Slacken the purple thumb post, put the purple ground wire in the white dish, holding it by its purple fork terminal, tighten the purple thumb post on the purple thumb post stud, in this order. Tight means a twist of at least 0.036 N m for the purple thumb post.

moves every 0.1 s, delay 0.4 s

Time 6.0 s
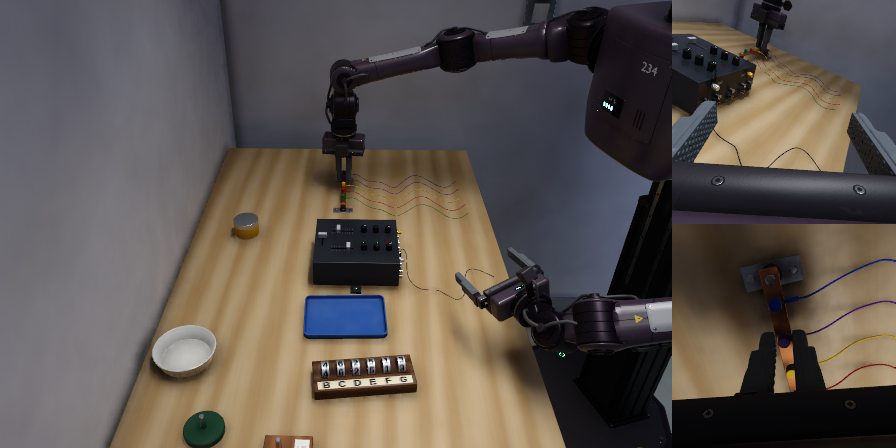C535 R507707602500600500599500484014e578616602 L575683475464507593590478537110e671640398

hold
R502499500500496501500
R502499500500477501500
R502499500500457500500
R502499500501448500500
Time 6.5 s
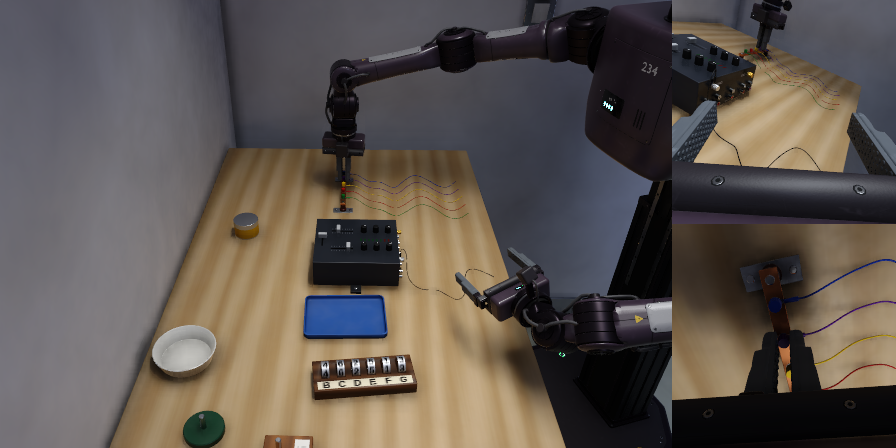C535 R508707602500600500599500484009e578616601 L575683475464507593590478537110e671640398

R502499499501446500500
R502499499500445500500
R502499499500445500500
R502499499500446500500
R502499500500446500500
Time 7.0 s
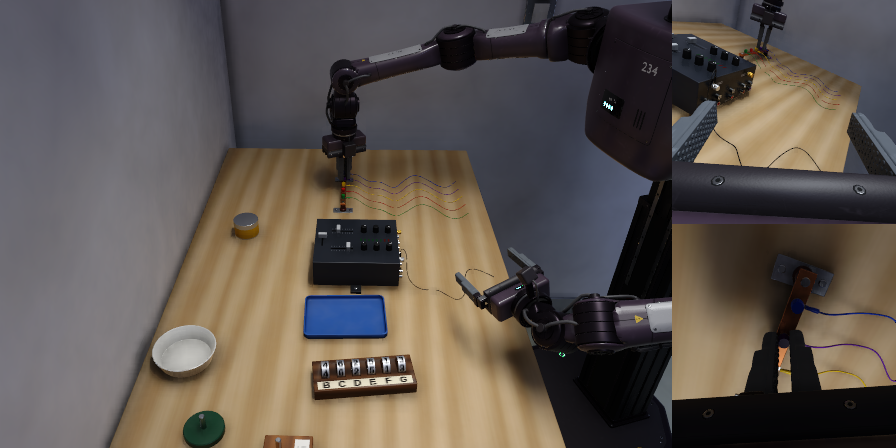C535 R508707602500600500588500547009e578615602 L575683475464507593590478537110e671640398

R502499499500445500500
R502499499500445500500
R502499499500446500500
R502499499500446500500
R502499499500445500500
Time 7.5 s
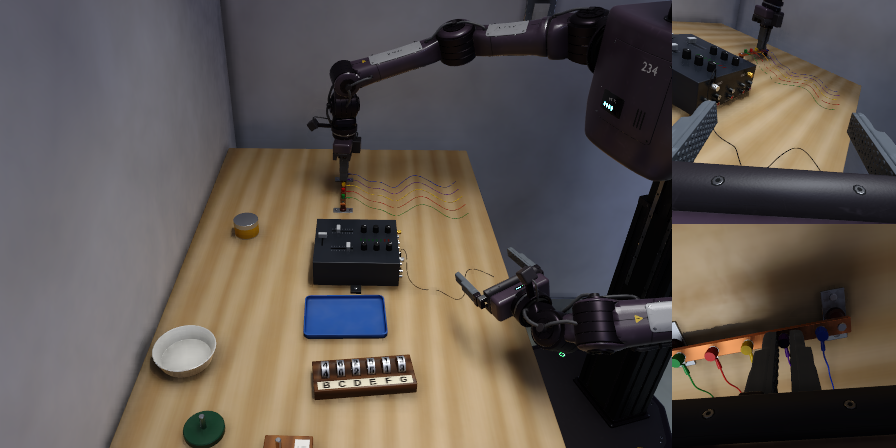C535 R508707602500600500504500600009e577612602 L575683475464507593590478537110e671640398

R502499499500446500500
R502499499500446500500e495490495
R502499499500449500511
R502499499500468500500
hold
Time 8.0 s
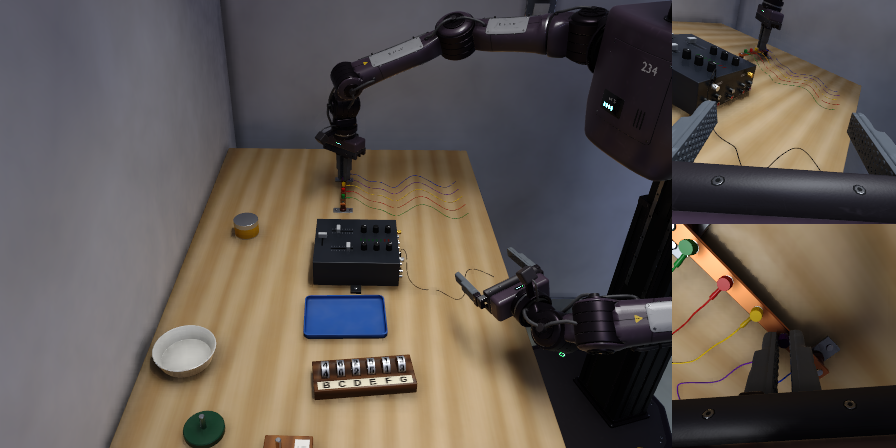C535 R508707602500600500416500554009e577608603 L575683475464507593590478537110e671640398

hold
hold
hold
hold
hold
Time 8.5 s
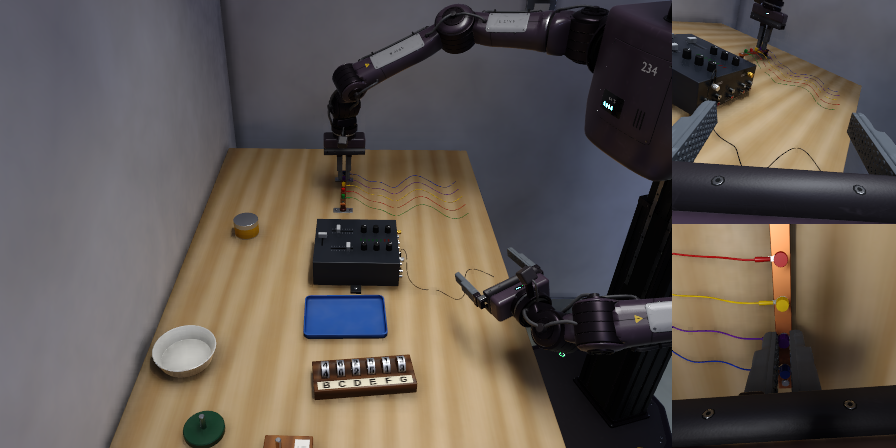C535 R508707602500600500400500498011e576604603 L575683475464507593590478537110e671640398

hold
hold
R503498499
hold
R502498500500500500500
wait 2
R502499500500523500500
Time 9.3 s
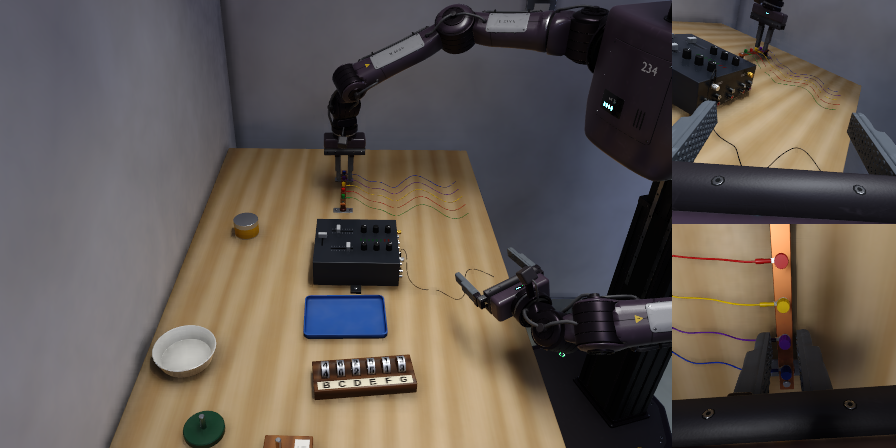C535 R508707602500600500400500499020e576603603 L575683475464507593590478537110e671640398

R502499500500546500500
R502499500500554500500
R502499500500555500500
R502499500500555500500
R502499500500551501500
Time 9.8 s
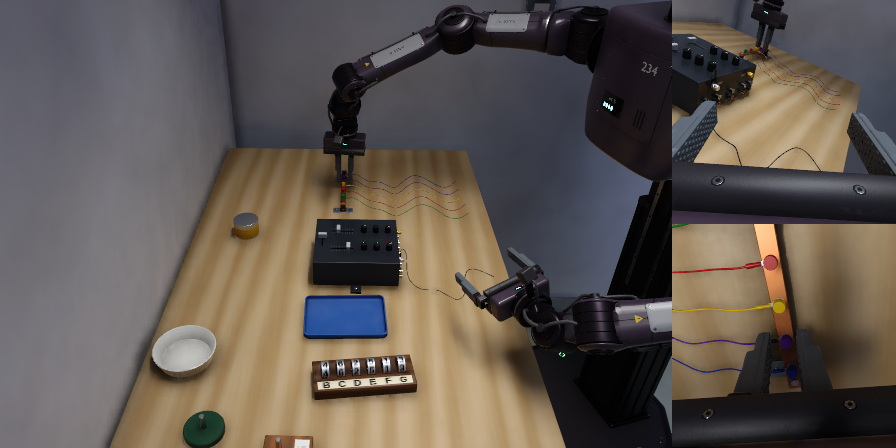C535 R508707602500600500403500522020e576604603 L575683475464507593590478537110e671640398

R502499500499533504500
R503499500498514507500
R504499500498506511500
R505499499498505515500
R504499500498506517500
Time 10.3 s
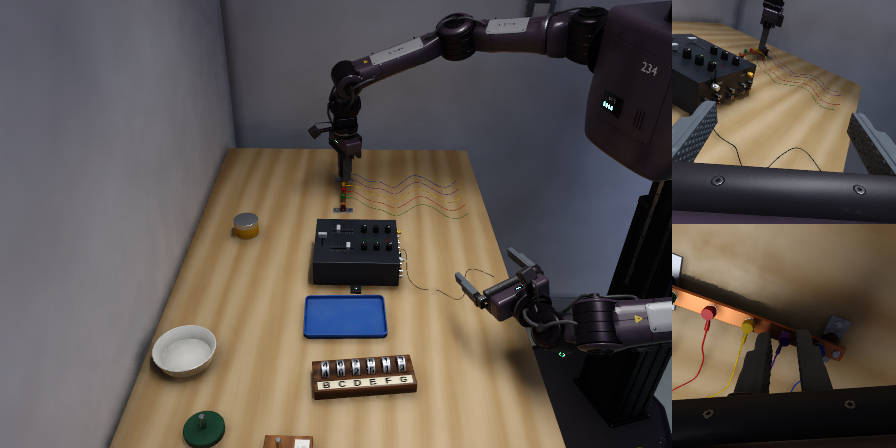C535 R508707602499600500464500593020e577609604 L575683475464507593590477537110e671640398

R503499500497506517500
R503499499497506517500
R504500499497507518500
R504500499497507518500
R503501499497507517500
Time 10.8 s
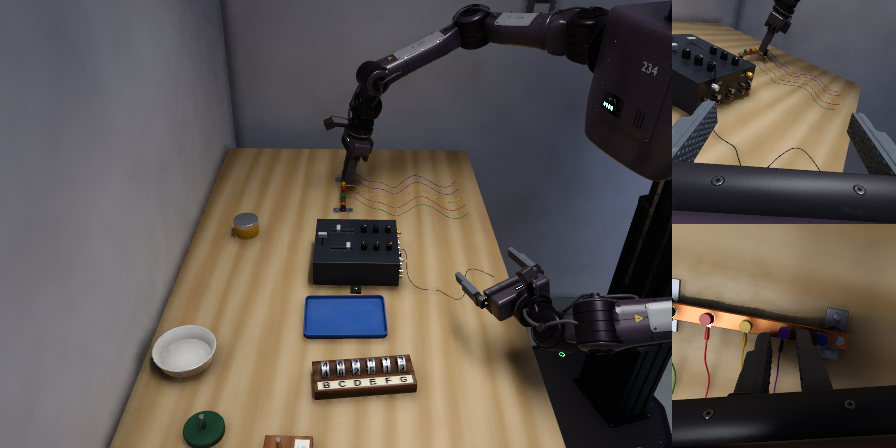C535 R509707602474597498478496597020e591608622 L575683475464507593590478537110e671640398

R502501499497507517500
R502501500498506518500
R503501500498506517500
R502501500498506515500
R501501499498504511500
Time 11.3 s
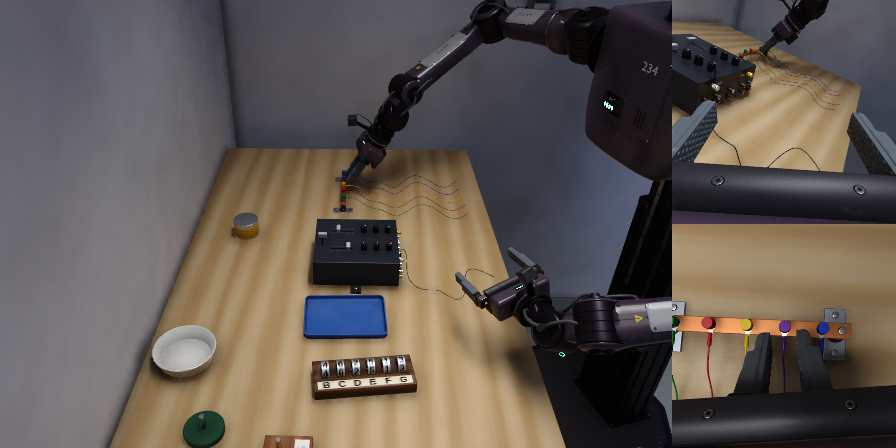C535 R511707602444583499492497600020e605607633 L575683475464507593590478537110e671640398

R501500499499503508500
R501500499
R502500499
hold
hold
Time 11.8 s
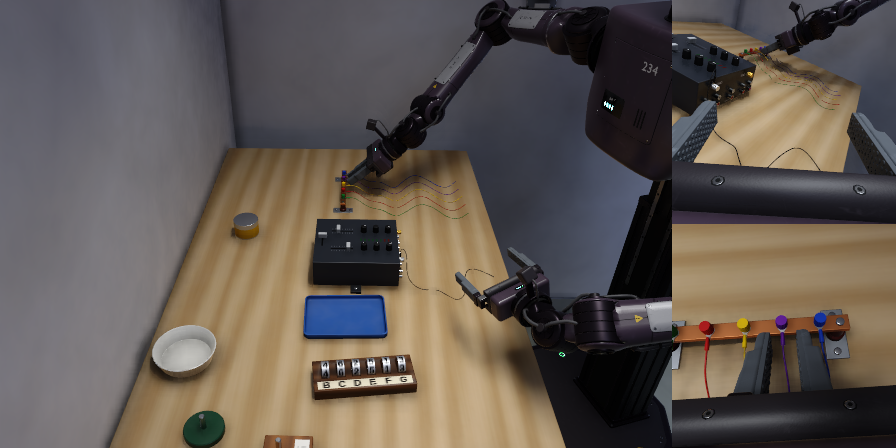C535 R511708602425566503503500600020e609609635 L575683475464507593590478537110e671641398

R501499500499500500496
hold
hold
hold
R501499499501500501496
hold
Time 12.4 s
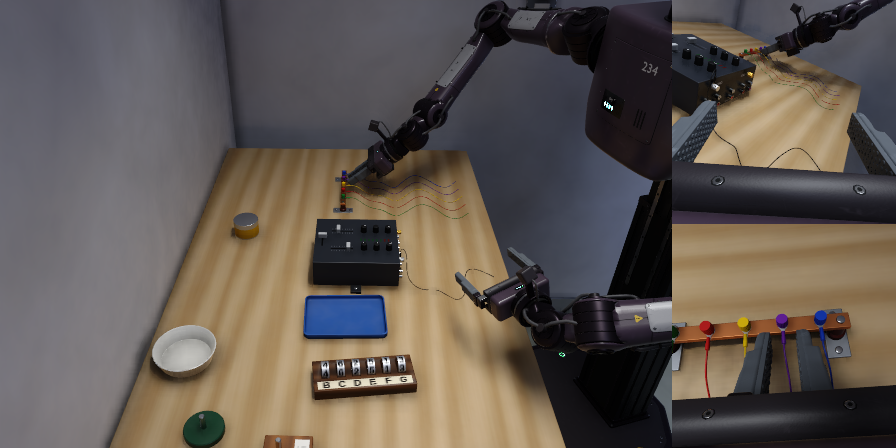C535 R511709602424565503504500600020e609610635 L575683475464507593590478537110e671641398

R501499499500500500497
hold
R501498500500500500497
hold
hold
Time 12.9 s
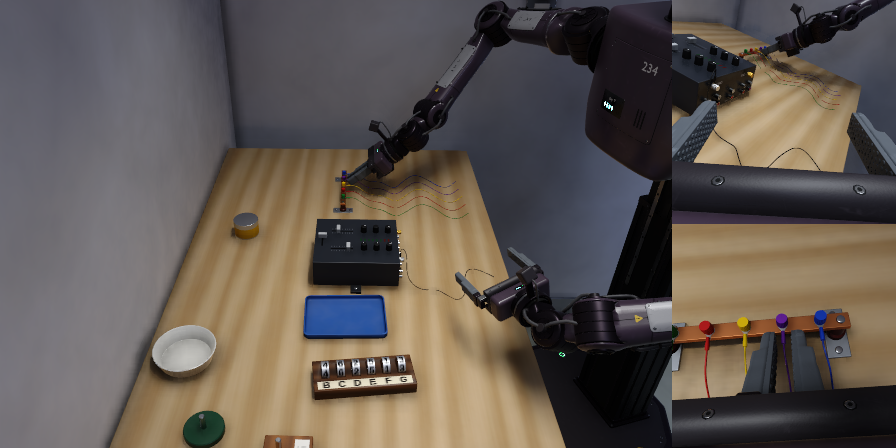C535 R511709602423564503504500600012e608610634 L575683475464507593590478537110e671641398

R505499500
R509499500
R511499499
R510498499
R507499500
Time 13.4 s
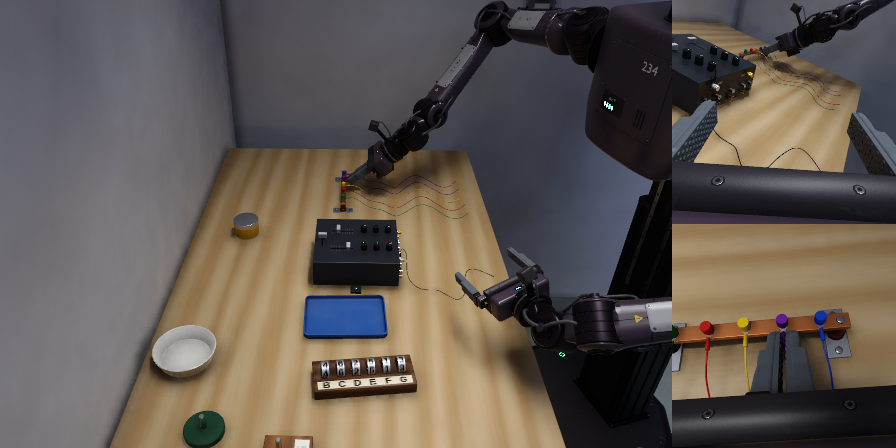C535 R511709602424564503504500600003e609610634 L575683475464507593590478537110e671641398

hold
hold
hold
hold
R501494499
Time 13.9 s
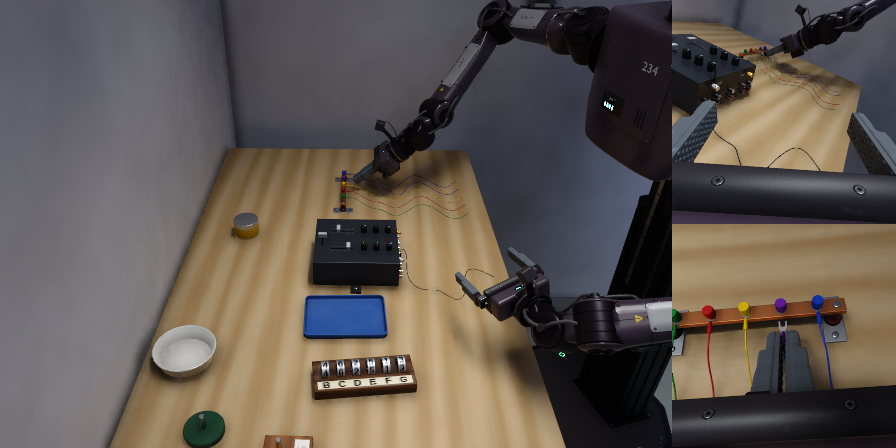C535 R515708602423564503504500600003e611609636 L575683475464507593590478537110e671641398

R501488499
R501478500
R502468500500500499500
R502458499
R502450500500500499500
R502446500
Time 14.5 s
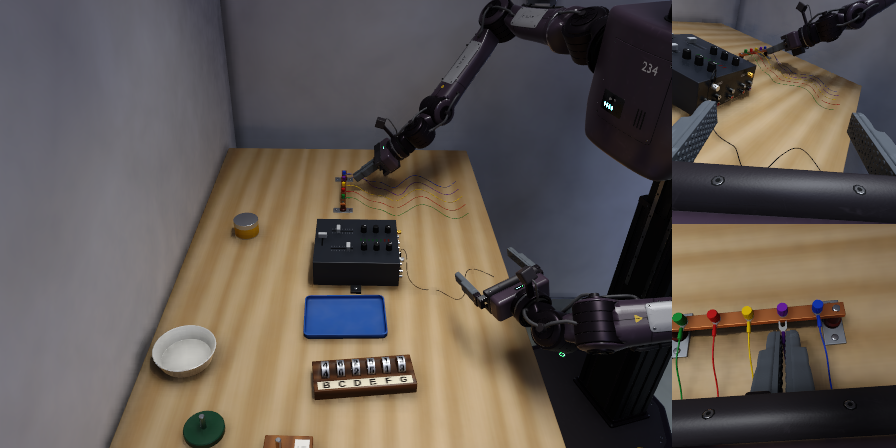C535 R516705602424564503504500600003e612608636 L575683475464507593590478537110e671641398

R501444499500500499500
R501444499500500498500
R501444500e514497504
R502444500500500499500e510501503
R501443499500500498500
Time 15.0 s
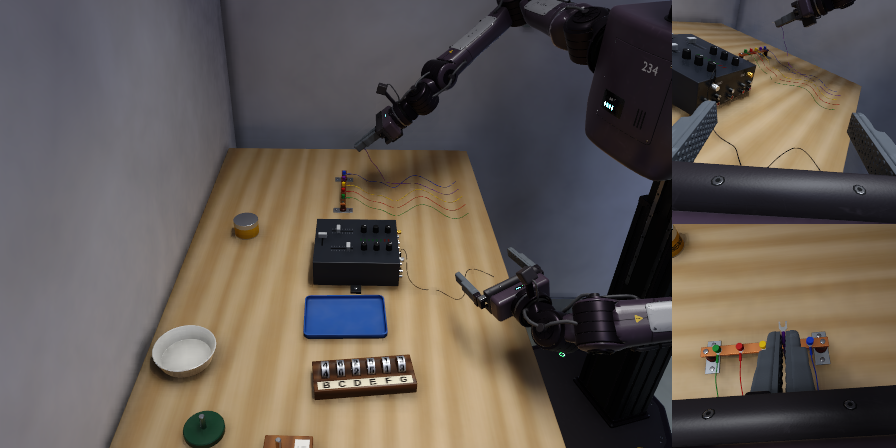C535 R516680602424565503504500600003e622599641 L575683475464507593590478537110e671641398

R500444500
R498444500
R494444501
R491444501
R487447502
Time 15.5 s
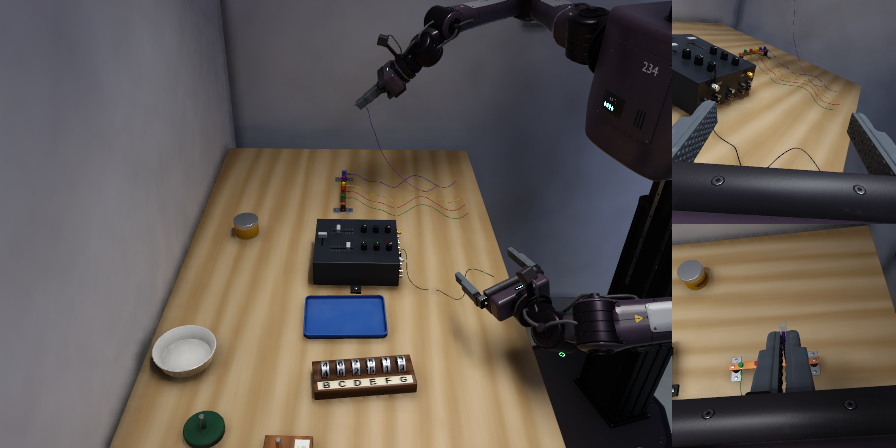C535 R516649602426567503504500600003e630596643 L575683475464507593590478537110e671641398

R484451503
R480459504500500502500
R477469505500500503500
R473480507500500503500
R470489507500500504500
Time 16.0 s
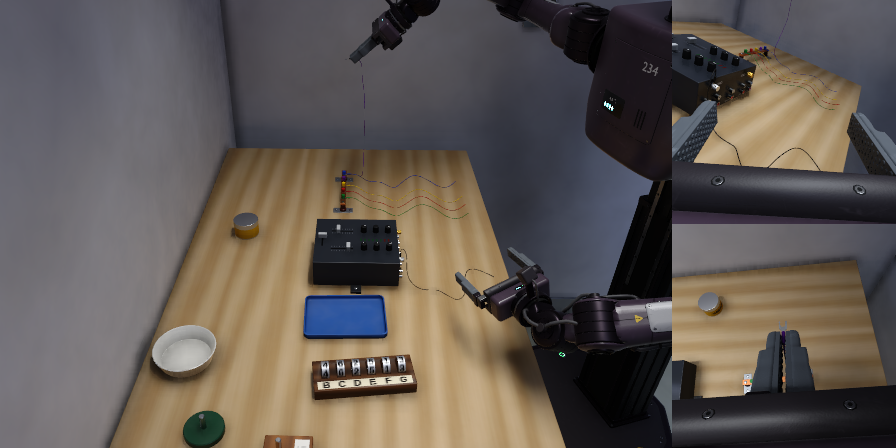C535 R511620603427568503504500600003e622596641 L575683475464507593590478537110e671641398

R468495507500500505500
R469498507501500505500
R472498507501500504500e486498492
R476498506500501504500e489498493
R479497504e489497492
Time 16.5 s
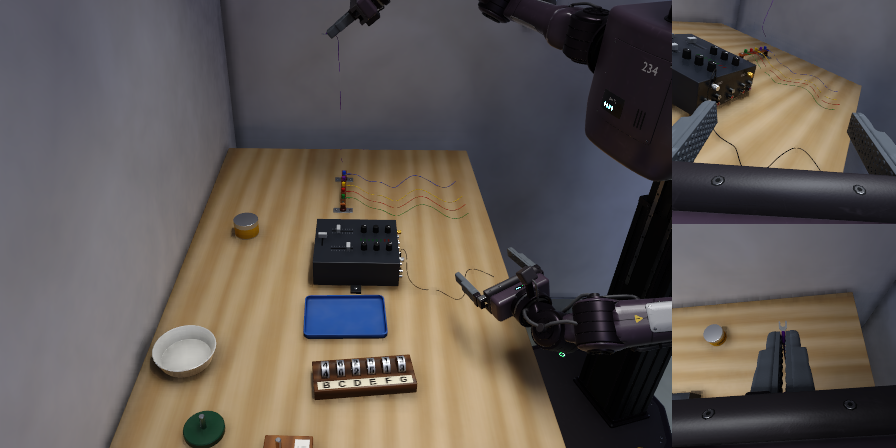C535 R496608607423564503504500600003e609595636 L575683475464507593590478537110e671641398

R483498504500500502500e488498493
R487498503e490500493
R491500502
R494499501
R497498500
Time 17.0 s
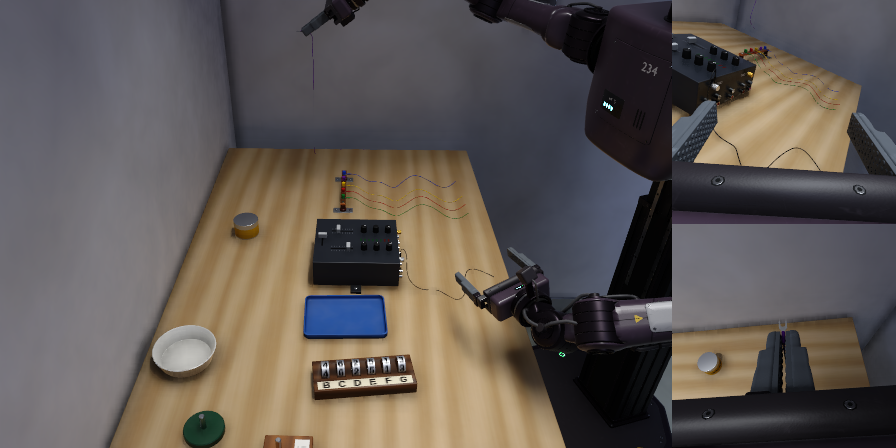C535 R481608610420560503504500600003e603595632 L575683475464507593590478537110e671641398

hold
hold
hold
hold
hold
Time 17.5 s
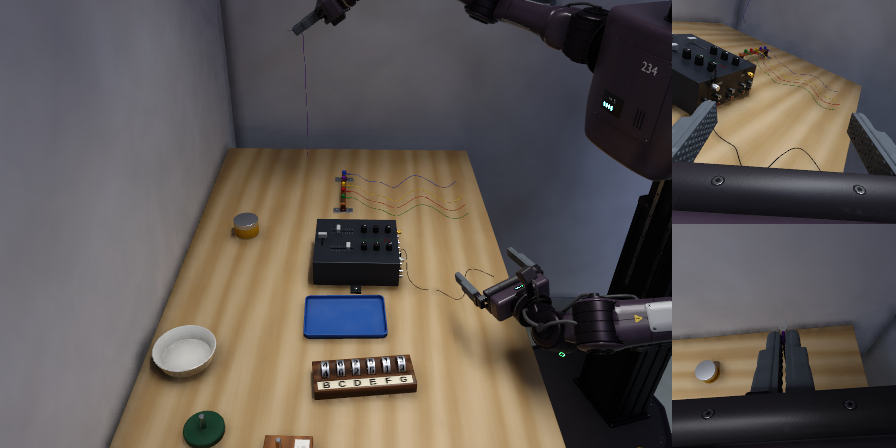C535 R477608611419559503504500600003e599594630 L575683475464507593590478537110e671640398

hold
R502499498
hold
hold
hold
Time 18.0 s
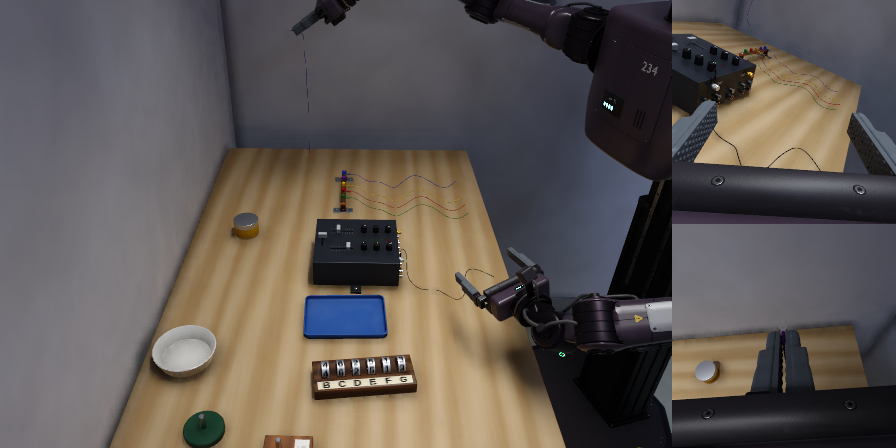C535 R477608611419559503504500600003e599594630 L575683475464507593590478537110e671640398

hold
hold
B501500501
B506502509
R501499499 B514506521
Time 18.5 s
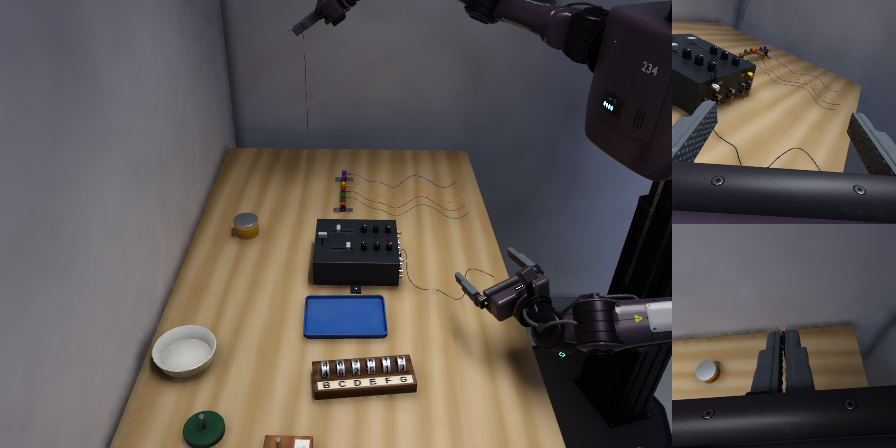C535 R477608611419559503504500600003e599594630 L575683475464507593590478537110e671640398

B522510534
B530514545
R499500495501500500500 B537517555
B542519562
B544521567
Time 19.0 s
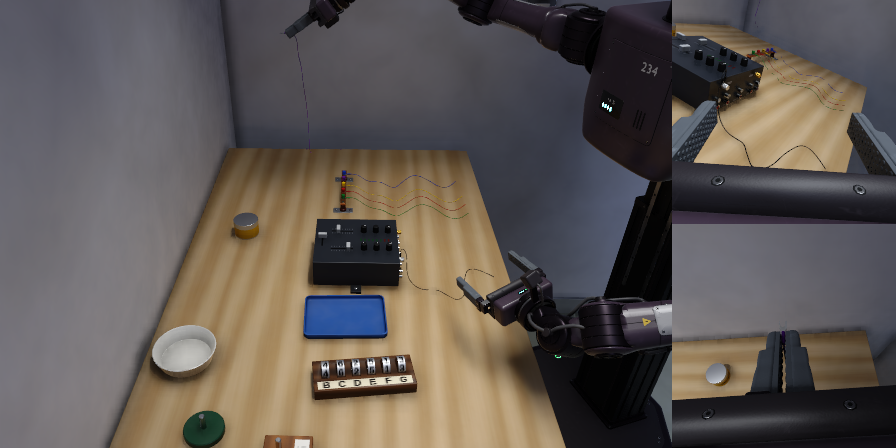C535 R470607601419559499500501600003e593594625 L574682469460507591589478540110e672641396

R504497502 B546523571
B547523572
R503497499 B545522570
B542520565
B538518558
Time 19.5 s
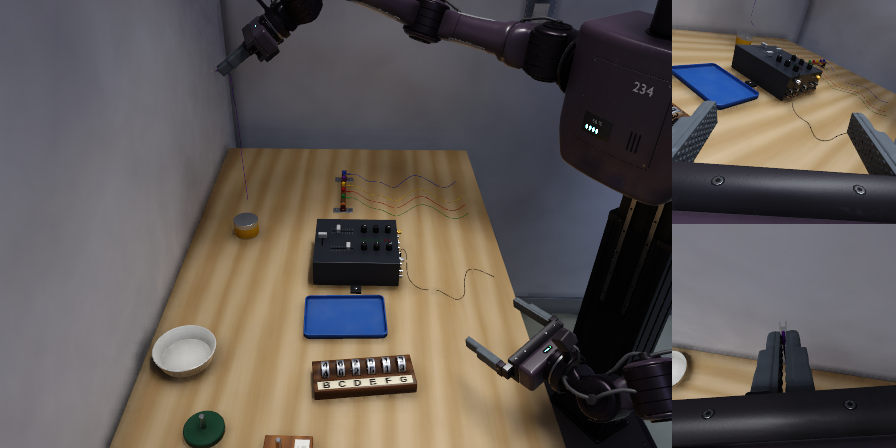C535 R439608535421559481477500597003e556595590 L570683430441507580577477559110e682641383

B533515550
B526512539
B518508527
B509504515
hold
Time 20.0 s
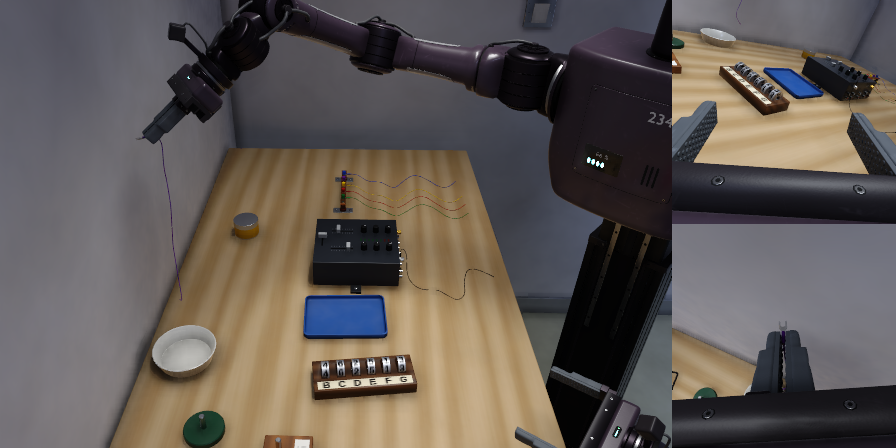C535 R424608458428559463454500589003e524594539 L578683388423507563560477577110e698640371

hold
hold
hold
hold
hold
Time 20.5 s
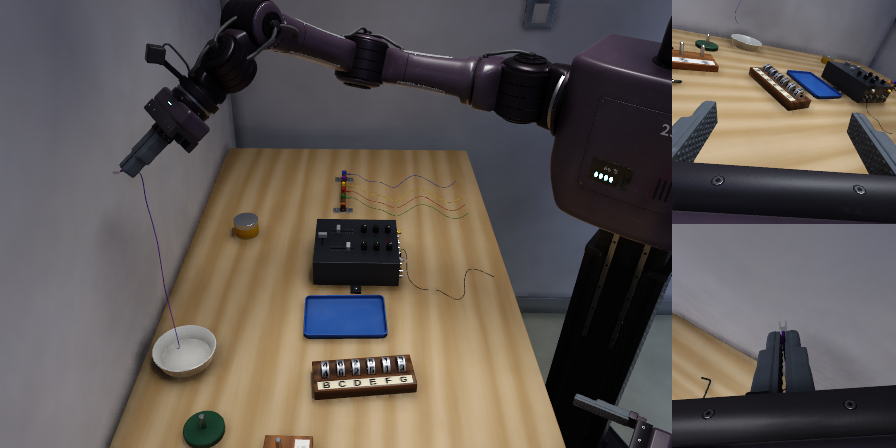C535 R424607436431559458448500585003e516595520 L582683377418507557555478581110e705640367

hold
hold
R502498501
hold
hold
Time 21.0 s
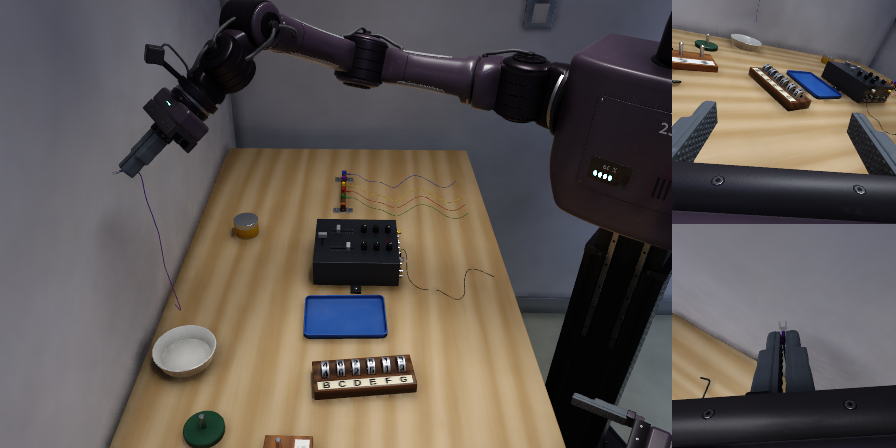C535 R424608435431559458447500585003e515595519 L582683377418507557555477581110e704641367

hold
hold
R502499501
hold
hold
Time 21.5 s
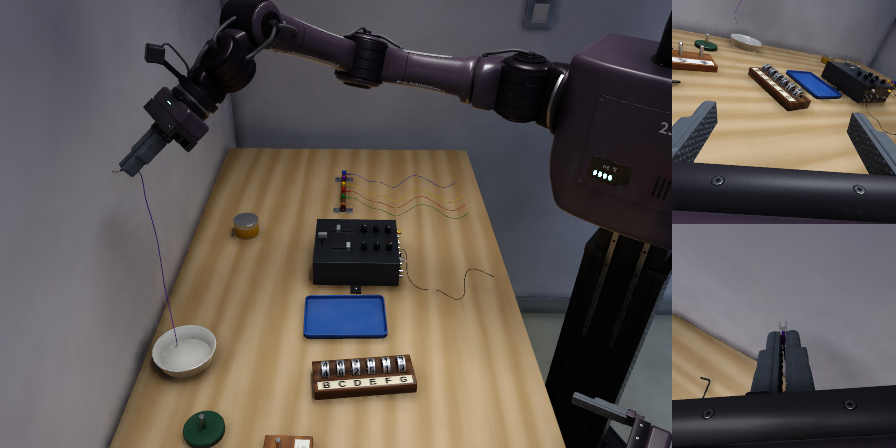C535 R424608436431559458447500585003e515594519 L582683377418507557555478581110e704640367

hold
hold
hold
L501499500
hold
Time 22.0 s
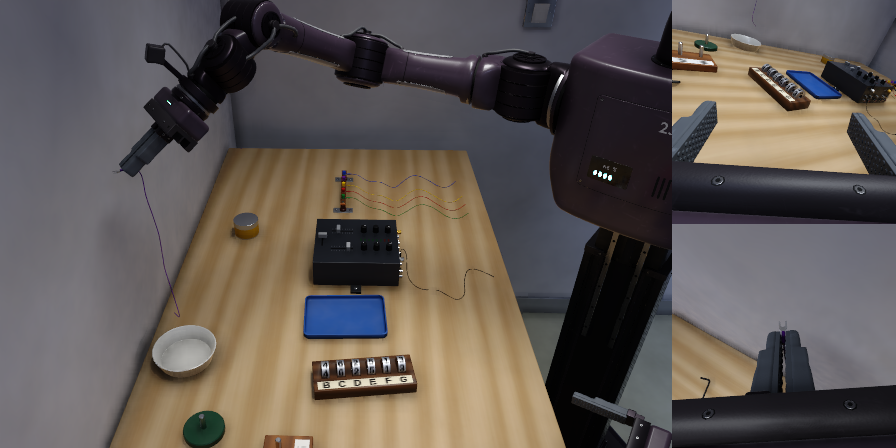C535 R424608436431559458448500585003e515595519 L582683378418507557555478581110e704640367

hold
hold
hold
hold
hold
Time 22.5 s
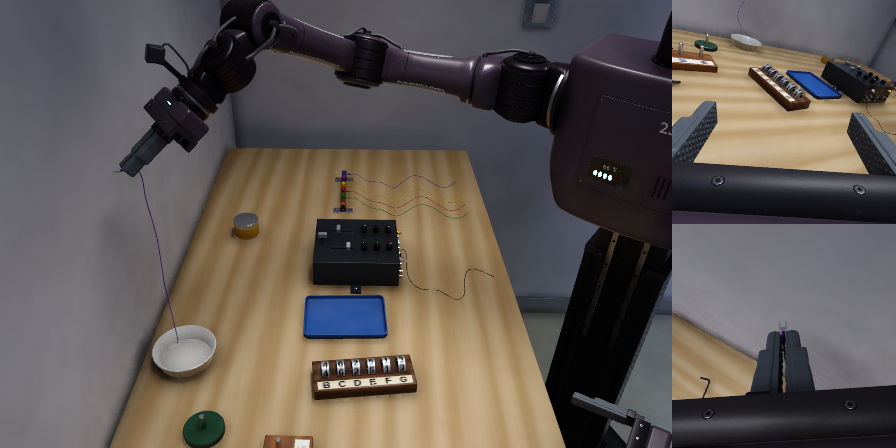C535 R424608436431559458448500585003e515595519 L582683377418507557555478581110e704640367

hold
hold
hold
hold
hold
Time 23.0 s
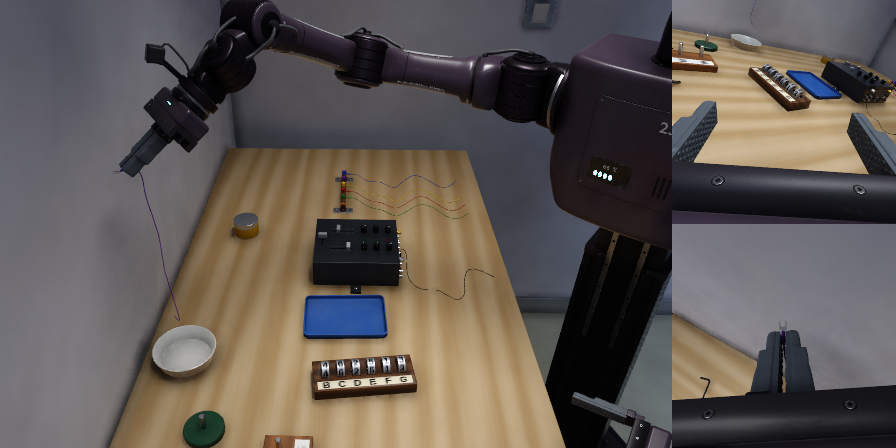C535 R424608436431559458447500585003e515595519 L582683377418507557555478581110e704640367

hold
hold
hold
hold
hold
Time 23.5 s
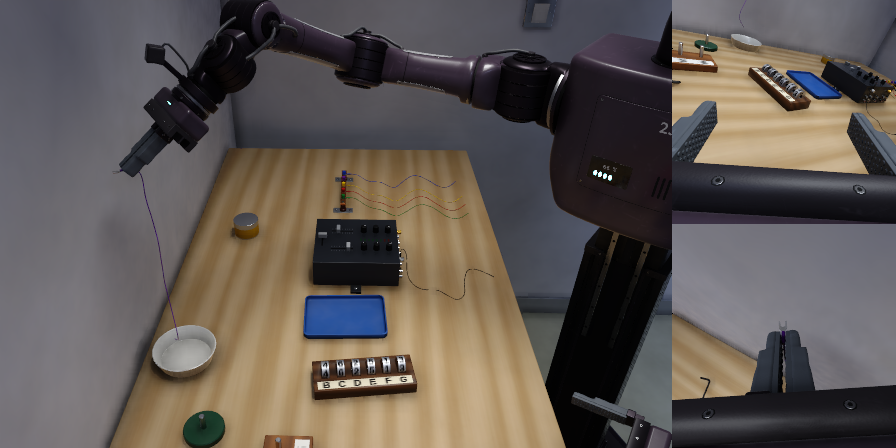C535 R424608436431559458448500585003e515595519 L582683377418507557555478581110e704640367

hold
hold
hold
hold
hold
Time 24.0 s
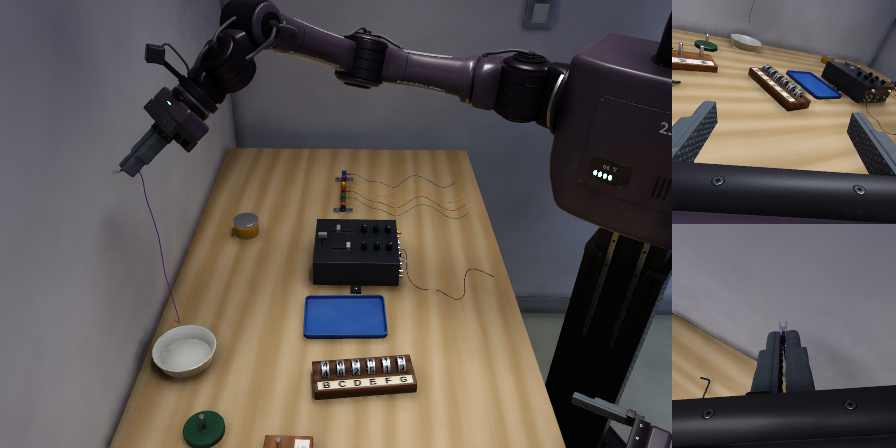C535 R424608436431559458448500585003e515595519 L582683377418507557555478581110e704640367

hold
hold
hold
hold
hold
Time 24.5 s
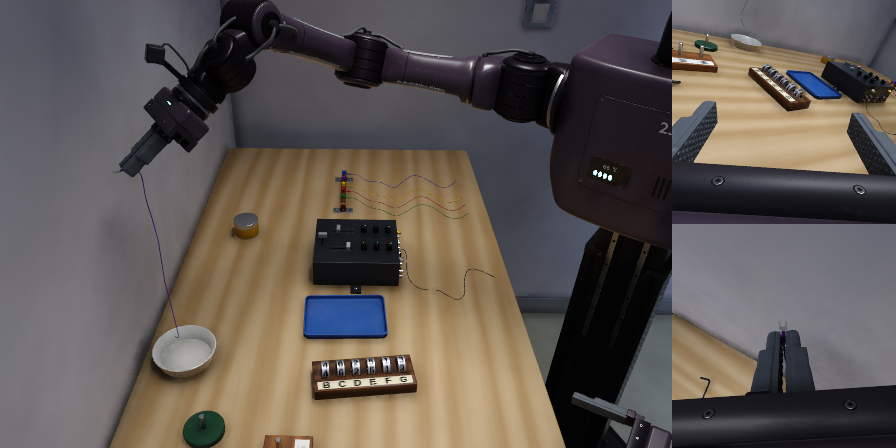C535 R424608436431559458448500585003e515595519 L582683377418507557555478581110e704640367

hold
hold
hold
R503503501
R503508501
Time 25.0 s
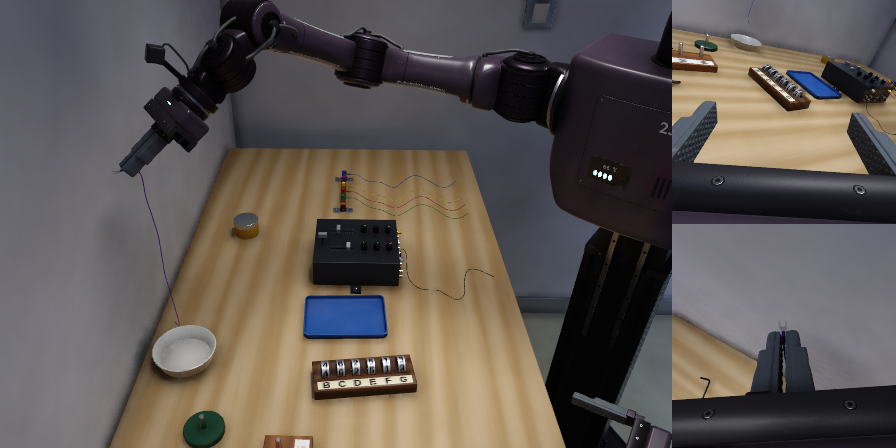C535 R424608436431559458448500585003e515595519 L582683377418507557555478581110e704640367

R503517501501500499500
R503526501
R503536501501500499500
R502543502501500498500
R497547500
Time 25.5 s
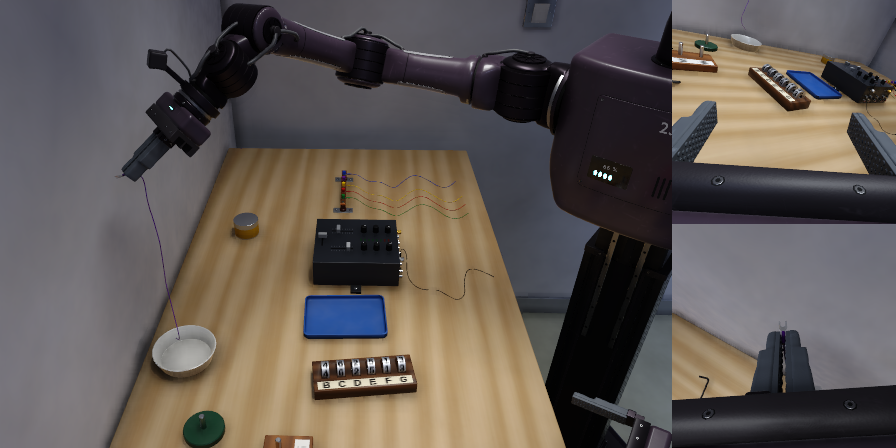C535 R424611436431559458448500585003e516595520 L582683377418507557555478581110e704640367

R492548500501500498500
R495548504501500498500
R503548509501500498500
R513547513501500498500
R519547514501500499500
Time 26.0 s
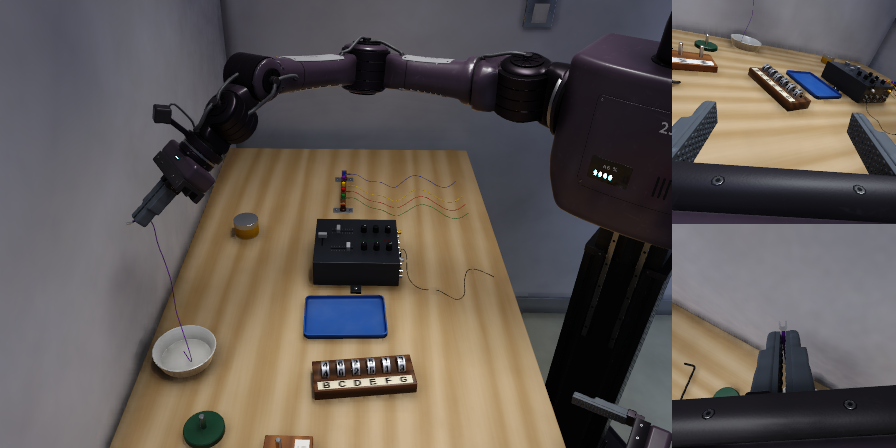C535 R423633436433562459448500585003e517599523 L582683377418507557555478581110e704640367

R516548509501500499500
R507548503501500498500
R495549496501499498500
R486548490501499498500e488516468
R486548490502500498500
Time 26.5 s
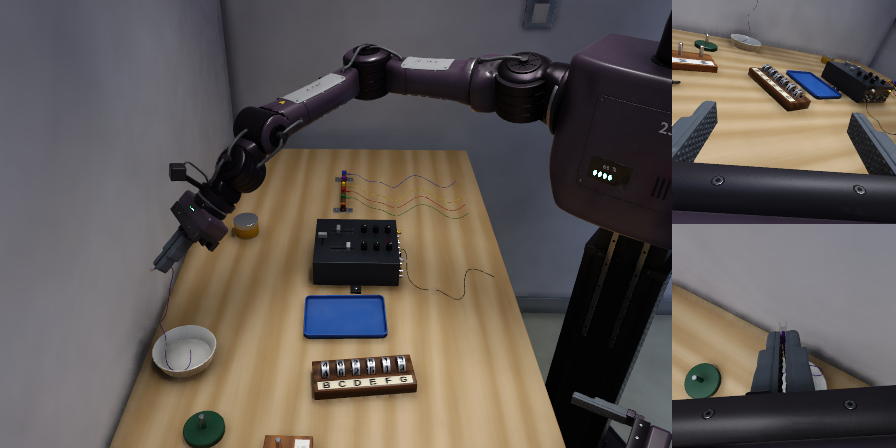C535 R427661442436566461448500585003e519603527 L582683378418507557555478581110e704640367

R490546493501500499500
R498547499501500498500
R503543502
R506537503501501499500
R507530503
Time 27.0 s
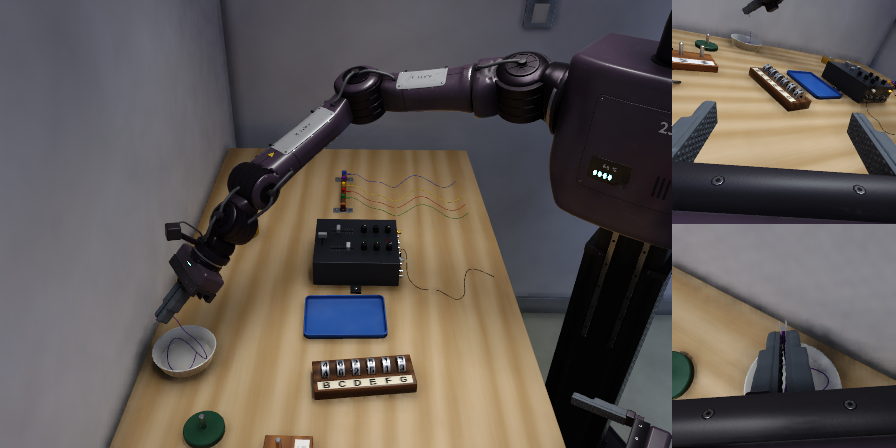C535 R422688438439569462447500585003e515610517 L581683377418507557555477581110e704640367

R506519503501500499500
R505511503
R503504501
hold
hold
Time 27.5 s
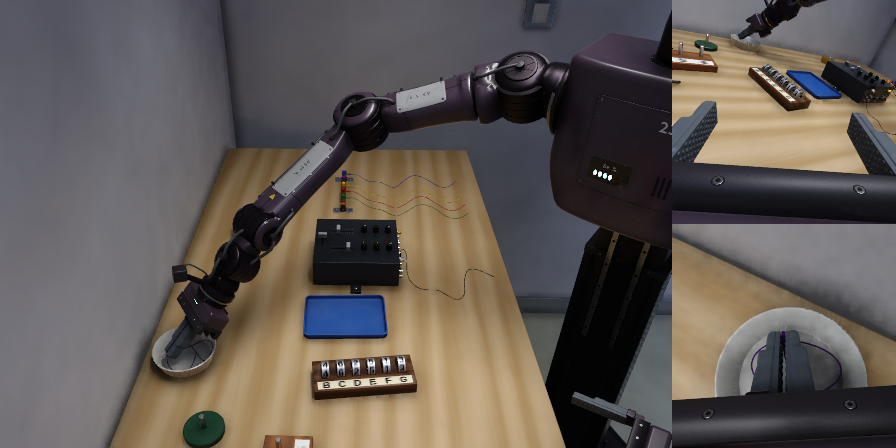C535 R424710439440572463448500585003e515620508 L582683377418507557555478581110e704640367

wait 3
R501498500
hold
R501498500
hold
hold
R501498500500500500517
hold
hold
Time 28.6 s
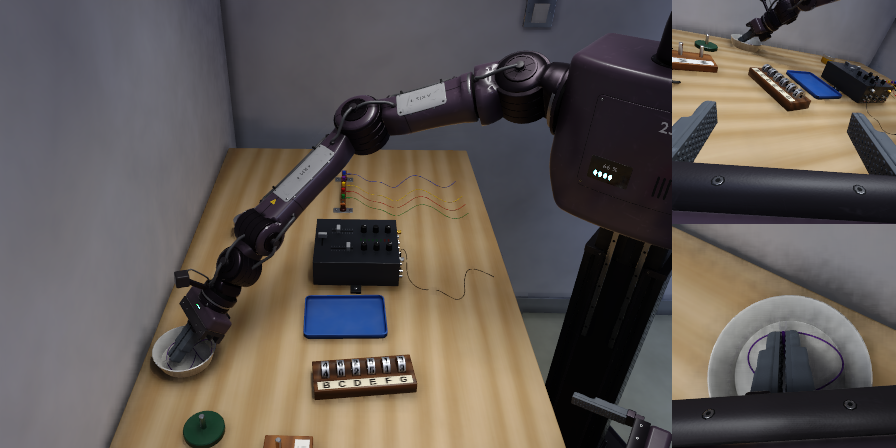C535 R424712439441572464447500585003e516622507 L582683377418507557555478581110e704640367

hold
hold
hold
hold
hold
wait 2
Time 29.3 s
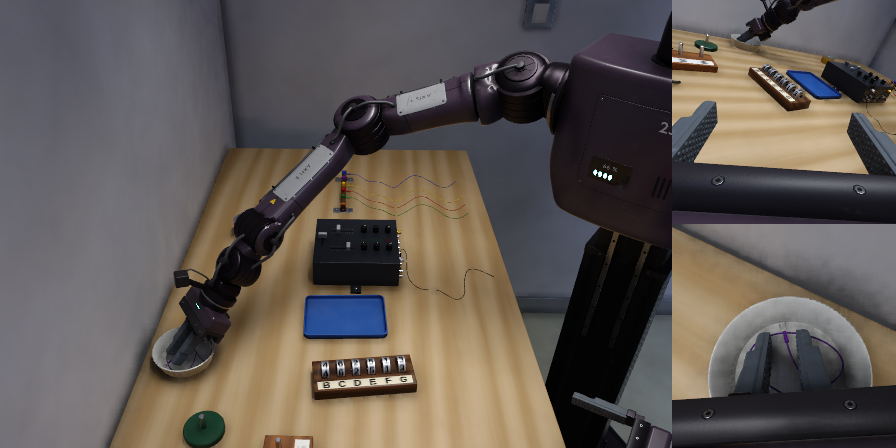C535 R424711439441572464447500585020e516622506 L582683377418507557555478581110e704640367

R503487502
R506474503
R513463505500502501500
R522458506499504501500
R531458508499506501500
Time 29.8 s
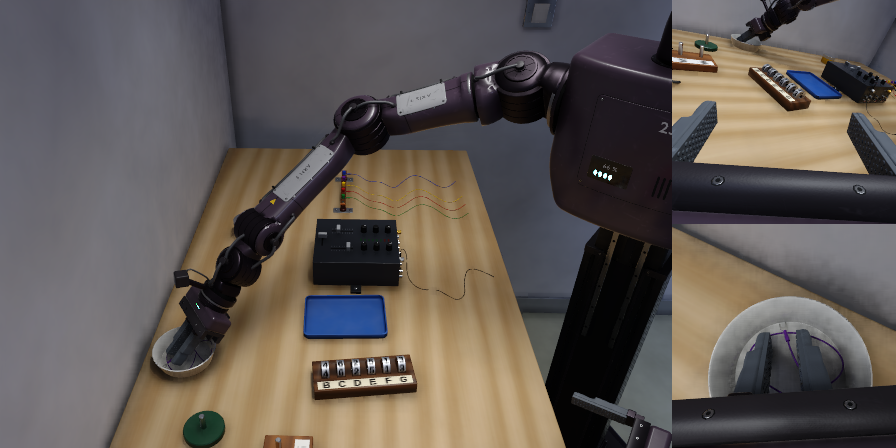C535 R424711439441572464447500585020e516622506 L582683377418507557555478581110e704640367

R538462508500507501500
R545473507500507501500
R550483507499506501500
R550490508500506500500
R545492507500506500500
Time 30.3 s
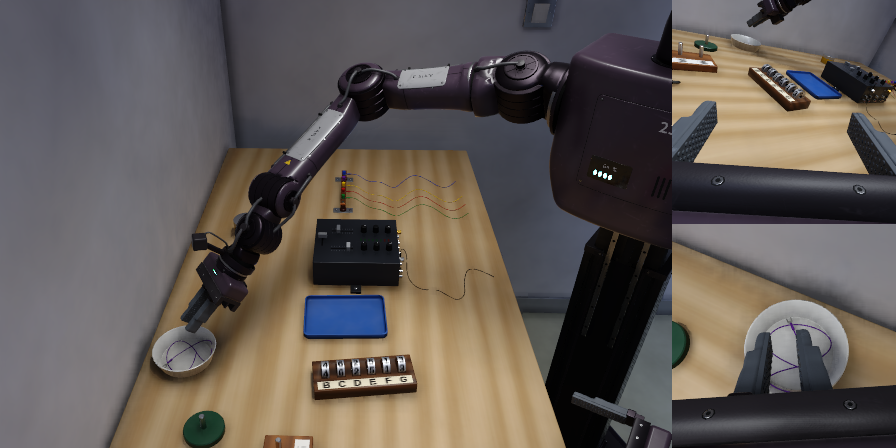C535 R435691443437571467454500589020e517611522 L582683378418507557555478581110e704640367

R535494505500504501500
R525496503500503501500
R513499502
R505500501
hold
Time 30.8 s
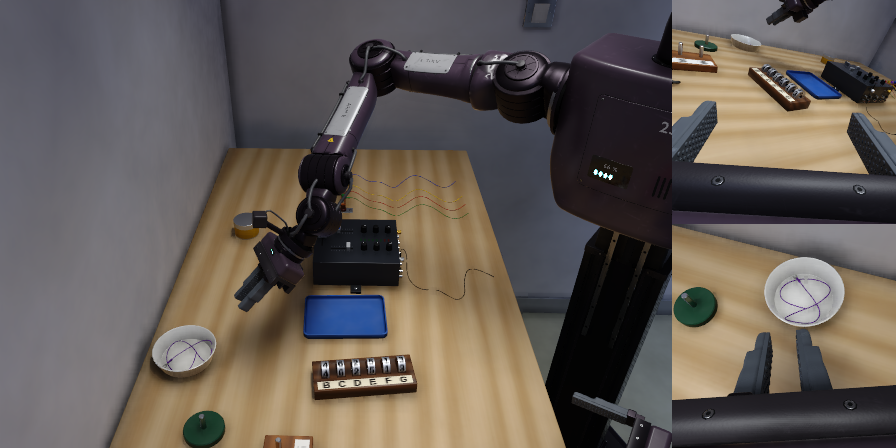C535 R460683446433569474464500593020e523603534 L582683377418507557555478581110e704640367

hold
hold
hold
B498499497
B492496488
B484492474
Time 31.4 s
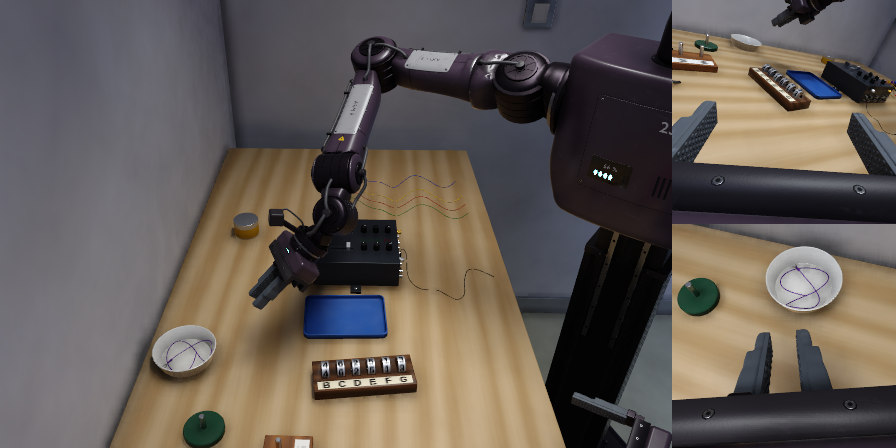C535 R464682447432569475466499594020e524602536 L582683377418507557555478581110e704640367

R501498504499500500500 B475488461
B467485450
B461483440
B457481433
B454480428
B452480427
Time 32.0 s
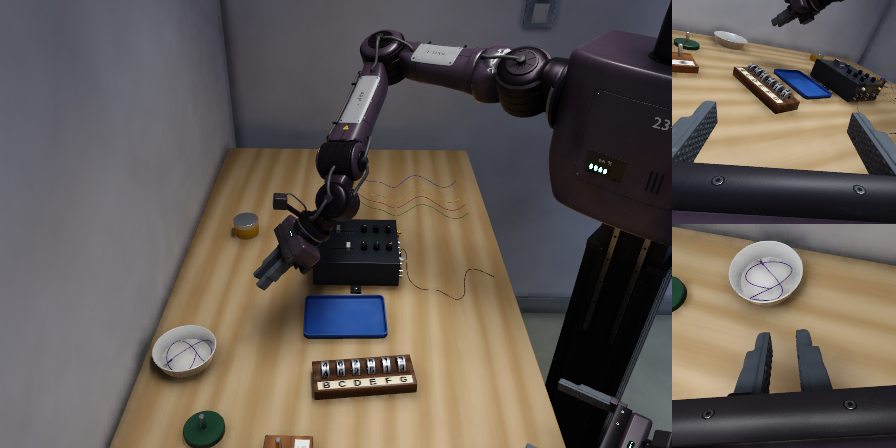C535 R465682466430569481473499596020e531602551 L577683388423507563560477576110e698640370

B453480427
B455481430
B459482436
B464484444
B471487454
